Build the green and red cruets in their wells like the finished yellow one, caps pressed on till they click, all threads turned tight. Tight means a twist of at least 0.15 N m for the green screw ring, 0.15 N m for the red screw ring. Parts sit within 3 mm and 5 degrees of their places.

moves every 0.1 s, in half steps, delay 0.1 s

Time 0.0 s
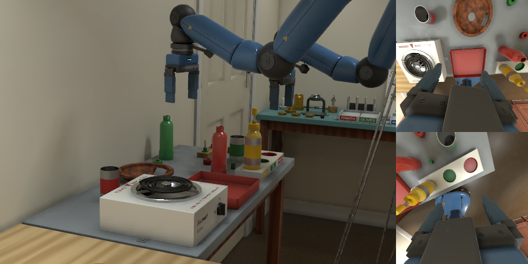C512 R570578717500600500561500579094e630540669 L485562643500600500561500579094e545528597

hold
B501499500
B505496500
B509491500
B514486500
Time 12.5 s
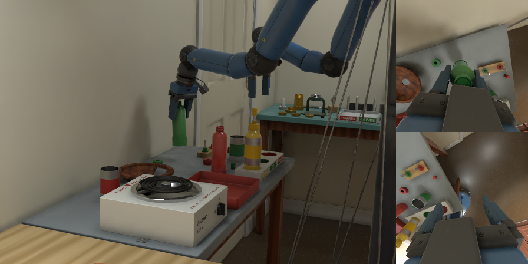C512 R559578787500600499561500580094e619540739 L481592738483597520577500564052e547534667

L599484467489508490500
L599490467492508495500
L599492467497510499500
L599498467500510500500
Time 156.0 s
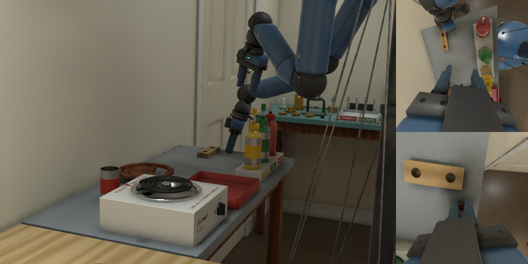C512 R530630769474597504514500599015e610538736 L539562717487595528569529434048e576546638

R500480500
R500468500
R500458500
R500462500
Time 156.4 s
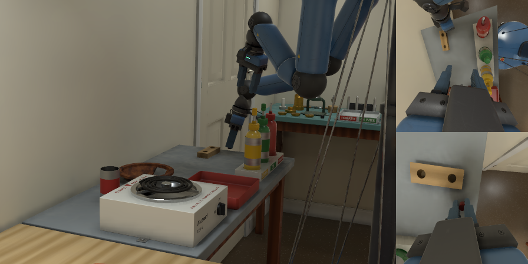C512 R530625769474597504514500599015e612539735 L539562717487595528569529434048e576546638

R502476499
R500488500
hold
hold
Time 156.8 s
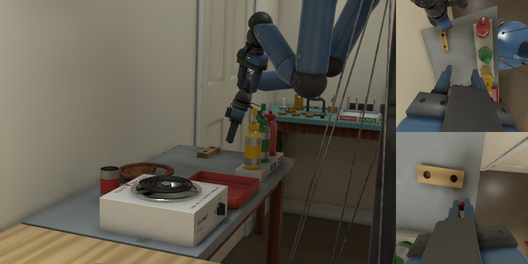C512 R530620769474597504514500599015e614540734 L539562717487595528569529434048e576546638

R502486499
R506470494
R512446488500502500500
R517424485
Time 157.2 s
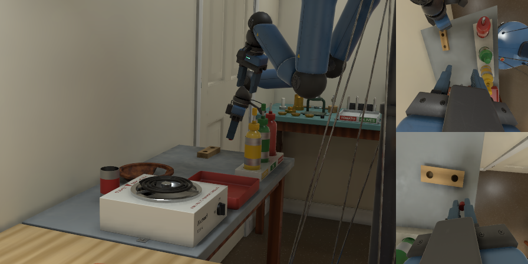C512 R531615769474597504514500599015e616540733 L539562718487595528569529433048e576546638

R519408482500502500500
R520400479497504499500
R520396479497504499500
R521396481
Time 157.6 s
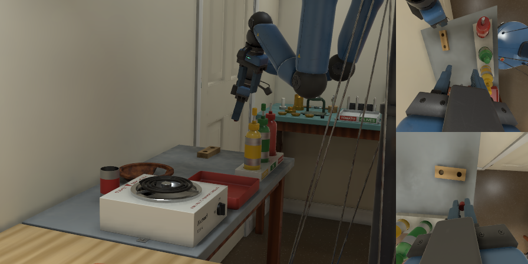C512 R535598765474596504516500599015e622543729 L539562717487595528569529434048e576546638

R522398478500502500500
R528400472500504500500
R540410462499504498500
R550428452499504498500
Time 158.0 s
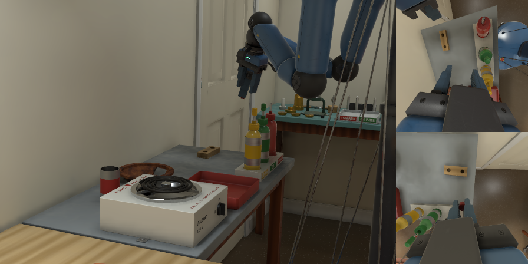C512 R541572759474596505519500598015e625544727 L539562717487595528569529433048e576546638

R561464438
R571502431499502498500
R570526433500504500500
R562532443
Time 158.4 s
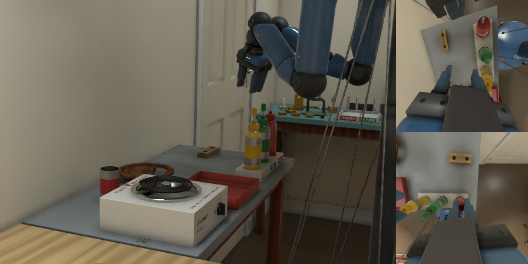C512 R555567746475597506521500598015e636545722 L539562717487595528569529433048e576546638

R543526458
R525518476
R510510489
hold
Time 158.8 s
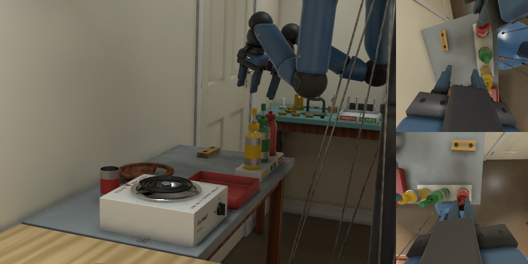C512 R564572738474596506522500598015e650545718 L539562717487595528569529434048e576546638

hold
hold
R503502498499502498500
R505506497
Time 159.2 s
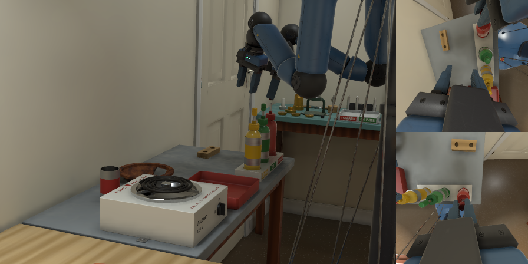C512 R563572738474597506522500598015e651545718 L539562717487595528569529434048e576546638

R502508499
R500510500
R500514500
R500516500
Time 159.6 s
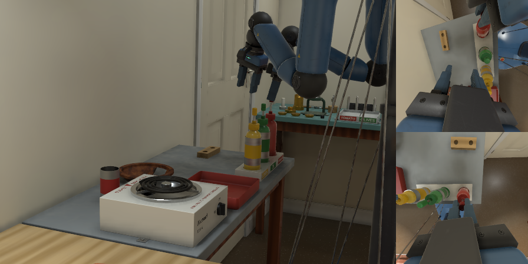C512 R564574738475597506523500597015e651545718 L539562717487595528569529434048e576546638

R500514500
R500510500
R502506499
hold
